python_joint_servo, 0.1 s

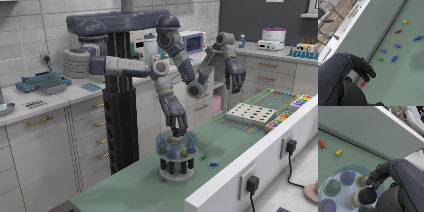R joints 32 91 -100 99 52 -73 84, 538 -113 187, -1 -1 -100, 99 -15 -1, 39, tips 15 20 124, 23 74 125, 6 74 125, -10 40 66, -21 39 59. L joints 29 37 -6 112 31 -115 -22, 462 280 247, 0 0 -100, -94 34 0, 46, tips 15 -16 125, 24 -77 126, 6 -77 126, -10 -40 66, -21 -39 60. Torso joints 702. Base. Camera 1278 -729 677, -75 54 -38, 59 80 -2
right.servo_j([0.567, 1.585, -1.752, 1.727, 0.907, -1.280, 1.468])
right.gripper.move(0.039)
right.move_thumb(0.015, 0.020, 0.124)
right.move_index(0.023, 0.074, 0.125)
right.move_middle(0.006, 0.074, 0.125)
right.move_ring(-0.010, 0.040, 0.066)
right.move_little(-0.021, 0.039, 0.059)
left.servo_j([0.500, 0.638, -0.098, 1.954, 0.542, -2.012, -0.379])
left.gripper.move(0.046)
left.move_thumb(0.015, -0.016, 0.125)
left.move_index(0.024, -0.077, 0.126)
left.move_middle(0.006, -0.077, 0.126)
left.move_ring(-0.010, -0.040, 0.066)
left.move_little(-0.021, -0.039, 0.060)
torso.move(0.702)
base.move(0.000, 0.000, 0.000)

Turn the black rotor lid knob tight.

right.servo_j([0.703, 1.585, -1.767, 1.738, 1.003, -0.965, 1.011])
right.move_middle(0.006, 0.075, 0.125)
right.move_ring(-0.010, 0.040, 0.065)
left.servo_j([0.502, 0.626, -0.099, 1.954, 0.538, -2.001, -0.386])
left.gripper.move(0.047)
left.move_ring(-0.010, -0.040, 0.065)
torso.move(0.706)
